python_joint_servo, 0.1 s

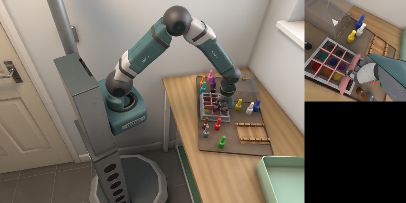R joints 27 35 106 38 25, 481 -180 77, -36 47 -81, 51 -63 -59, 0, tips 36 50 118, 21 48 120, 5 41 64. Torso joints 668. Base. Camera -179 -677 908, 36 61 -71, 85 -52 -2
arm.servo_j([0.465, 0.616, 1.852, 0.656, 0.435])
arm.gripper.move(0.000)
arm.move_thumb(0.036, 0.050, 0.118)
arm.move_index(0.021, 0.048, 0.120)
arm.move_middle(0.005, 0.041, 0.064)
torso.move(0.668)
base.move(0.000, 0.000, 0.000)

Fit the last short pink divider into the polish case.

arm.servo_j([0.464, 0.615, 1.857, 0.653, 0.436])
arm.move_thumb(0.030, 0.052, 0.118)
arm.move_index(0.021, 0.047, 0.120)
arm.move_middle(0.005, 0.041, 0.063)
